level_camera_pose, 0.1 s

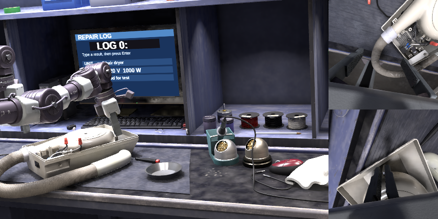R -205 525 1787, 19 98 7, 30 1 -95, 11. L -524 429 1653, 0 100 0, 93 0 -37, 104. Camera 1507, -2 24 97, 100 10 0
R449631697519598507530501405011 L369607663500600500593500463104

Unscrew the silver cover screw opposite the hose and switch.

R449631696525597502503502400011
